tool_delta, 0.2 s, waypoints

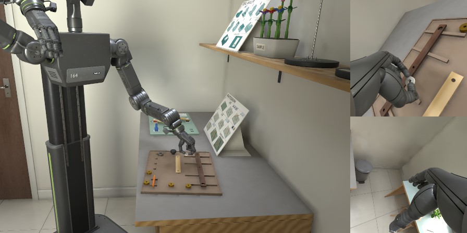R -358 75 817, 0 100 0, 75 0 -67, 81, tips 13 -10 103, 18 89 104, 3 90 105, -11 90 102, -24 88 86. L 75 583 1227, 0 100 -2, -94 0 35, 6, tips 15 -25 90, 16 -52 91, 6 -37 56, -8 -35 50, -18 -33 45. Base. Camera 657, 1 30 95, 100 -3 0

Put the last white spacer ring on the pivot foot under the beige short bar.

R500501500500500500500 L425539498500501483494t500497499i500502499m500500501r500500500l500500500 B500500500
